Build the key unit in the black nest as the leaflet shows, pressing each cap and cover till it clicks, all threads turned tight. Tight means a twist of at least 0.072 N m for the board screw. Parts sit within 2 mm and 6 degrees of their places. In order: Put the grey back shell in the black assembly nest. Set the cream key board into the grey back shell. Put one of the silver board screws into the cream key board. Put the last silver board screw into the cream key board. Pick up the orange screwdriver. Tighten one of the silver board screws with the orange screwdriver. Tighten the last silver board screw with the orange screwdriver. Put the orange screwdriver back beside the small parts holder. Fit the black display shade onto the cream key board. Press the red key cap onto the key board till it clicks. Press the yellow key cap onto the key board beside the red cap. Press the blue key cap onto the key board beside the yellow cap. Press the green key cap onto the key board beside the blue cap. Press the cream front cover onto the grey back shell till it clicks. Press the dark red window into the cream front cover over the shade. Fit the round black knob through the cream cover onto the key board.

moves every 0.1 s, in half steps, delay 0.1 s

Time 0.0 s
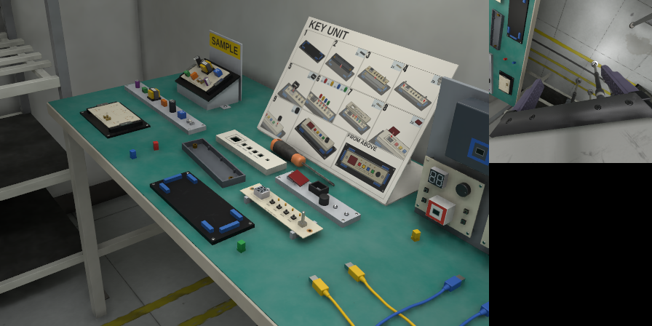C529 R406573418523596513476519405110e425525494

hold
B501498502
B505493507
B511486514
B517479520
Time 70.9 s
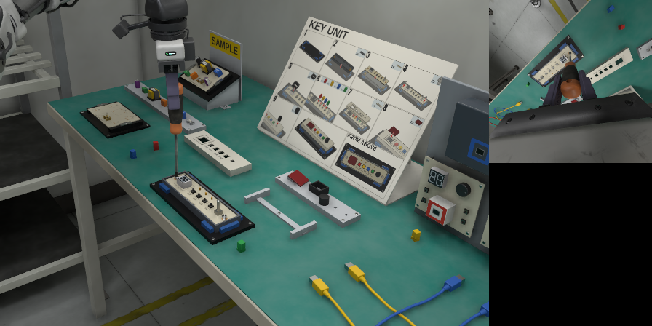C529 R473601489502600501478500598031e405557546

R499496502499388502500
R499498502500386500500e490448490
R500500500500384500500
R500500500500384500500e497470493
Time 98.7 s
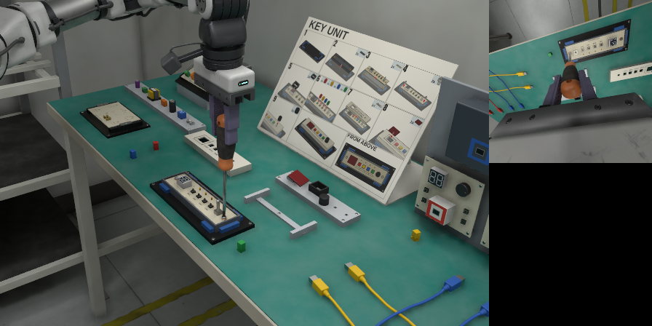C529 R499602454502600501462500593031e450558528

R498506499499620502500
R500506500497610501500e492494504
R500506500499570502500e488476507
R500506500499528502500
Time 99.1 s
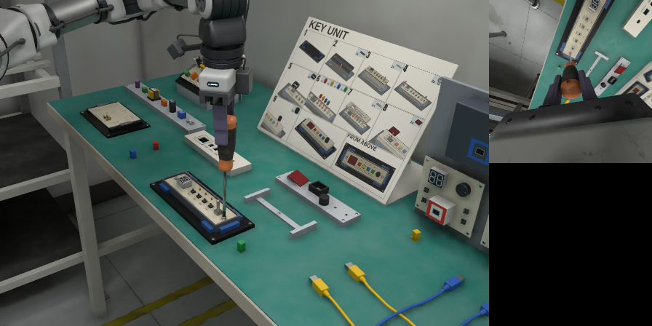C529 R499602454502600499532500595031e449558529

hold
hold
R498498499500502500500
R498492499500494500500
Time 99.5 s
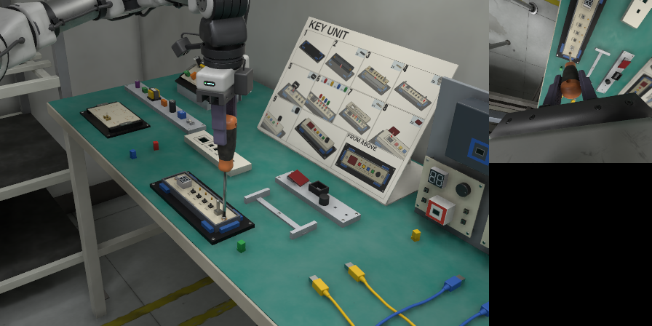C529 R499602454502600499535500594031e449557529

R500490500500454500500
R502492501500410500500
R500496500500388500500
R499498502500384500500
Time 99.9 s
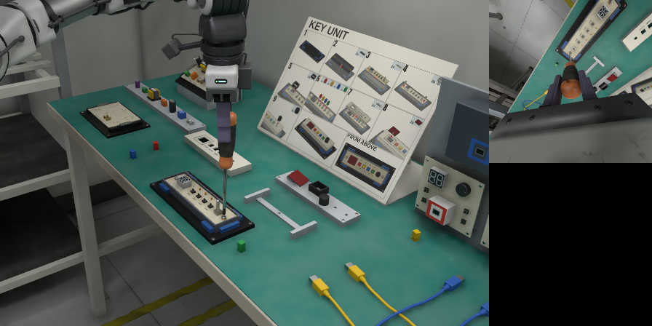C529 R499601454502600501481500598031e449552528

R499498502500384500500
R499500502500384500500
R500500500500384500500
R500498500500384500500
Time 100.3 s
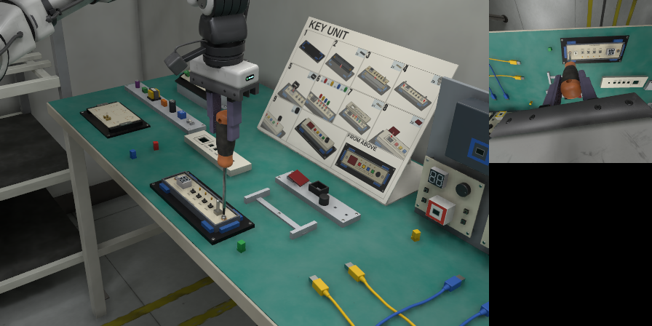C529 R499600454501600502414500550031e447545527

R500498500500384500500
R500500500500382500500e493472495
R500500500500382500500e500498500
R500500500500384500500
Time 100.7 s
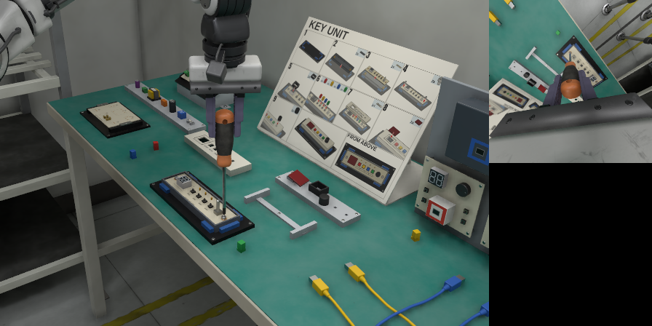C529 R499600454499600502406500467031e447540526

R500500500500384500500e502504501
R500498500500384500500e499502502
R500500500500384500500e494492501
R500500500500384500500e499502502
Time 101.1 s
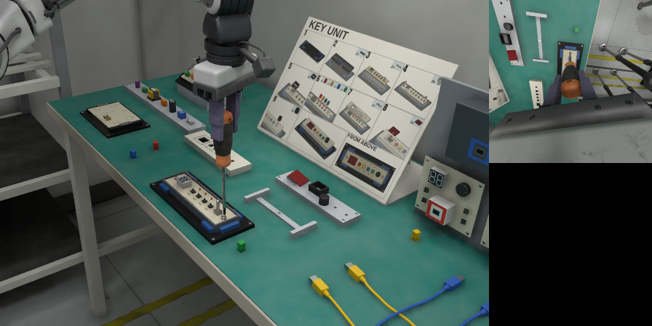C529 R499601454498600501463500407031e446539526

R498498499500384500500
R498500499500384500500e498506503
R500500500502384501500e498506503
R500500500501384503500e499508504
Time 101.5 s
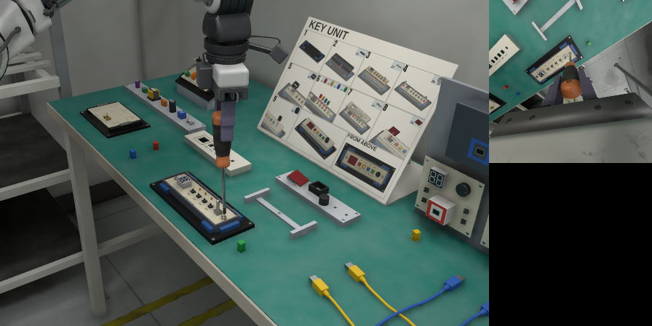C529 R499601454498600499545500411031e446540526

R500498500500384500500e498504503
R500500500500390500500
R500510500500430500500
R500516500500482500500
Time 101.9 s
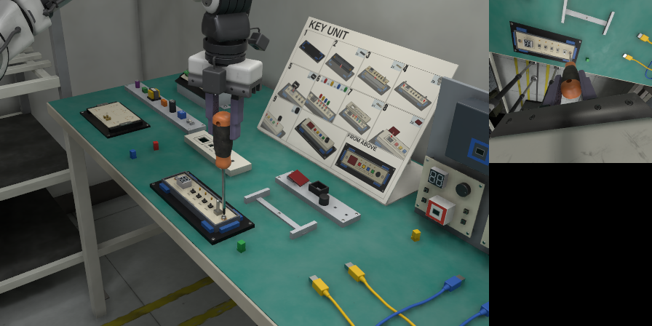C529 R499601454499600498593500463031e445539527

R500512500500544500500
R500506500500590500500
R500506500500612500500
R500506500500618500500
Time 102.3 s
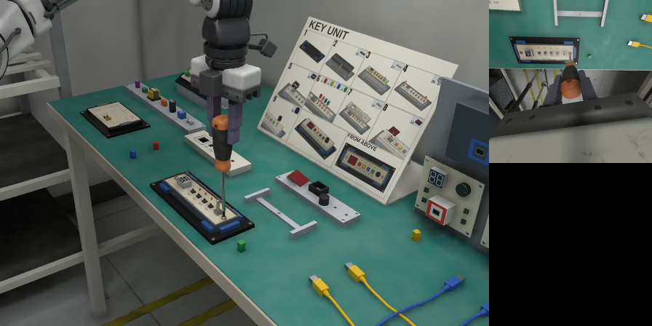C529 R499602454498600499562500422031e447544527

R502506501500618500500
R502506501500618500500e509524501
R500506500500620500500
R500506500498620499500
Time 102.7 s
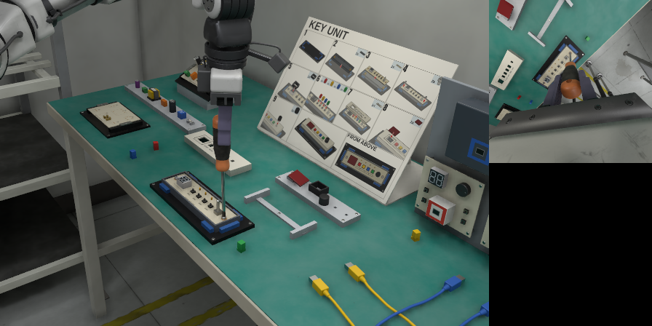C529 R499602454497600501482500402031e449549527

R502506501498618499500
R502506501497618501500
R500506500500618500500
R500506500500618500500
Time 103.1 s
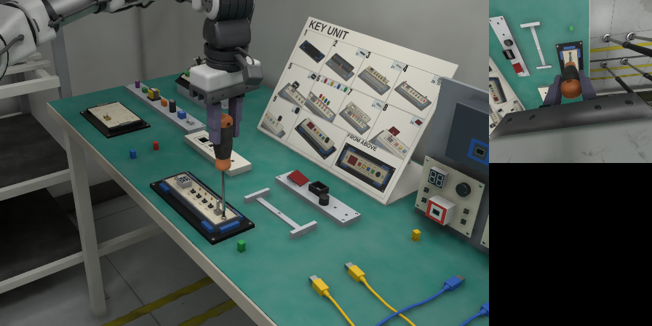C529 R499602454499600503414500449031e450554527

R500506500498618499500
R502506501497620501500e499508502
R503506499499620502500e495496504
R501506498500618500500
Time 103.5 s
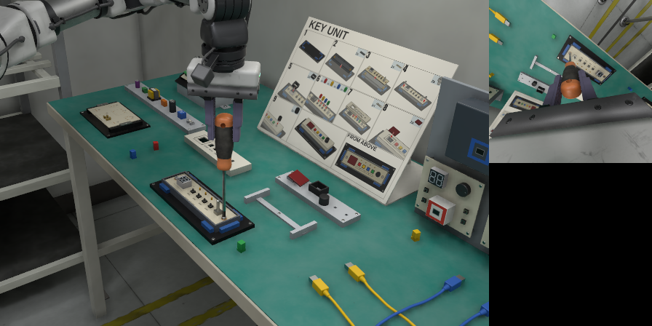C529 R499602455501600503405500532031e450555528

R501506498500618500500
R500506500497618501500
R500506500497618501500e493506507
R500506500498620499500e492494504
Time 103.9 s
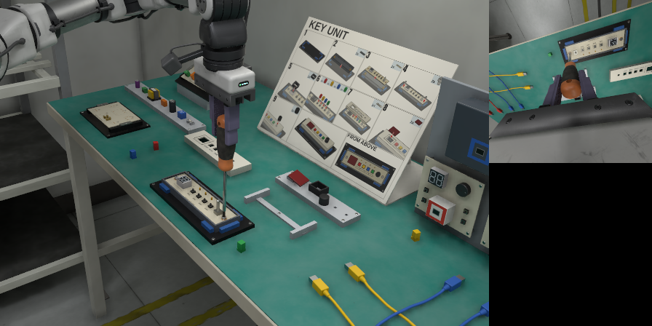C529 R499602455502600501462500593031e450558528

R499506497500620500500
R501504498500610500500
R501498498499570502500
R500492500499520502500
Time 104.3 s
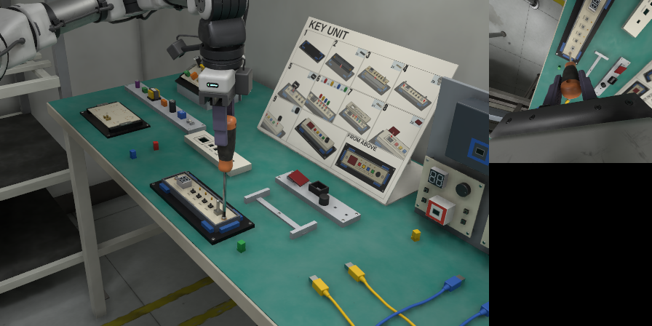C529 R499602454502600500532500595031e450560529

R500490500500460500500
R500492500500410500500
R499496502500388500500
R499498502500384500500
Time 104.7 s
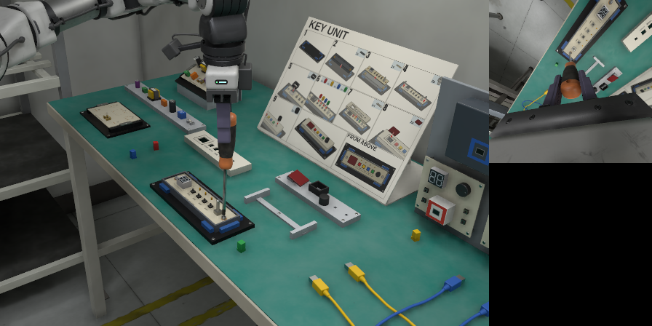C529 R499601454502600501481500598031e449555528

R500500500500384500500
R500500500500384500500
R500498500500384500500
R499498502500384500500
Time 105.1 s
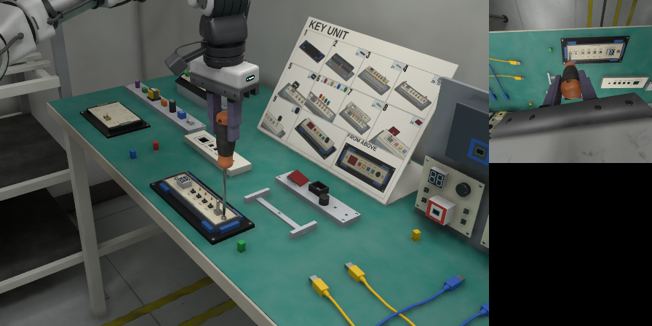C529 R499601454501600502413500550031e448548527

R499498502500384500500e498482496
R499500502500384500500e499492497
R500502500500384500500
R500500500500384500500
